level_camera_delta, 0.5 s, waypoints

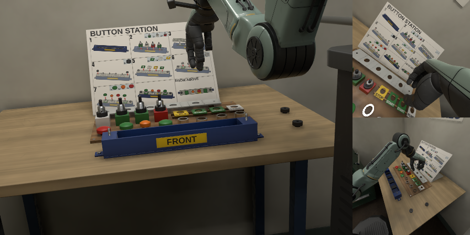R 50 175 1097, 0 100 0, -13 0 99, 28, tips 20 31 148, 31 78 150, 8 79 149, -13 48 79. Base. Camera 331, -2 29 96, 100 7 0

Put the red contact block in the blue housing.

R392541459499503500498t500502500i500502500m500501500r500500501 B500500500
